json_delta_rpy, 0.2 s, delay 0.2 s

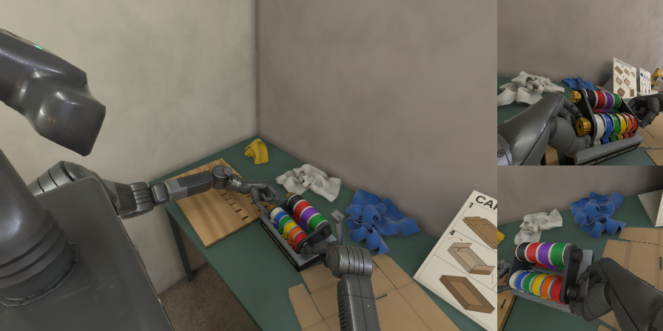R 489 30 76, -19 74 -64, 90 -14 -43, 21, tips 15 21 125, 16 69 125, 6 45 63, -10 42 56, -22 42 51. L 514 228 77, -5 -87 -49, -97 15 -18, 20, tips 15 -22 124, 15 -69 126, 7 -44 63, -10 -43 56, -22 -41 51. Base. Camera 71 -235 741, 48 64 -60, 79 -61 -3

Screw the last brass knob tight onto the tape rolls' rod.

{"right": {"position": {"x": -1.8, "y": 1.4, "z": 1.0}, "rotation": {"roll": -2.9, "pitch": -18.3, "yaw": 0.4}, "grip": 0.24, "index": {"index_x": -1.7, "index_y": 1.6, "index_z": 0.0}, "middle": {"middle_x": 0.0, "middle_y": -0.2, "middle_z": 4.5}, "ring": {"ring_x": 0.1, "ring_y": -1.6, "ring_z": 3.2}, "little": {"little_x": 0.6, "little_y": -2.0, "little_z": 3.0}}, "left": {"position": {"x": 1.0, "y": 0.8, "z": -0.9}, "rotation": {"roll": 2.9, "pitch": 17.7, "yaw": 0.5}, "grip": 0.25, "thumb": {"thumb_x": -0.1, "thumb_y": -1.4, "thumb_z": 0.0}, "middle": {"middle_x": -1.0, "middle_y": -0.6, "middle_z": 1.8}, "ring": {"ring_x": 0.1, "ring_y": 0.7, "ring_z": 3.4}, "little": {"little_x": 0.0, "little_y": 0.1, "little_z": 3.1}}}
